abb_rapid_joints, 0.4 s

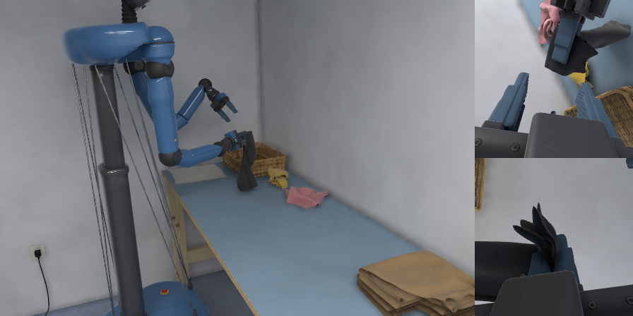R joints -26 -4 92 156 -10 97, 565 38 301, 86 50 12, -25 21 94, 8. L joints 5 15 122 43 -107 -131, 531 107 396, 36 -62 -70, -34 60 -72, 60. Torso joints 844. Base. Camera -389 -1885 788, 41 87 -28, 90 -44 -5
T_ROB_R: MoveAbsJ [-25.9,-4.3,92.2,155.7,-9.7,96.6], vmax, fine, tool0;
T_ROB_R: g_MoveTo 8.3;
T_ROB_L: MoveAbsJ [4.7,14.6,122.0,42.9,-107.1,-130.7], vmax, fine, tool0;
T_ROB_L: g_MoveTo 59.6;
Set_torso [843.9];
Set_base [0.0,0.0,0.0];

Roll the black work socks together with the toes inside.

T_ROB_R: MoveAbsJ [-25.8,-4.1,91.5,154.7,-9.7,80.4], vmax, fine, tool0;
T_ROB_R: g_MoveTo 0.2;
